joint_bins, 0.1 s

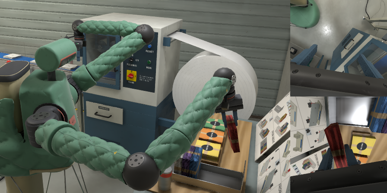R joints 97 45 -70 93 85 -101 -37, 863 -265 267, 28 4 -96, -96 12 -27, 31. L joints 123 12 57 132 50 86 28, 80 648 283, 0 0 -100, 0 100 0, 110. Torso joints 518. Base. Camera 452 -1373 837, 4 92 -38, 100 -3 4

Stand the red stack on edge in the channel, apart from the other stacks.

127 132 129 122 132 126 135 63 128 128 128 128 128 128 128 255 128 128 128 128
